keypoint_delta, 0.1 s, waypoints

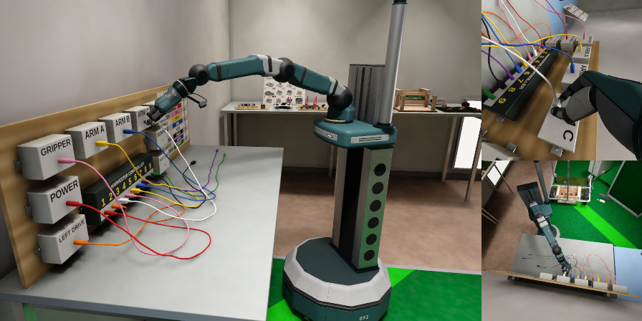R -317 220 1138, -69 69 23, -32 0 -95, 3, tips 17 34 124, 16 59 125, 6 45 63. Base. Camera 491, 0 31 95, 100 1 0

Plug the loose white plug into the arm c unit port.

R501504503493495495496495503t499513496i502485494m501500500 B500500499
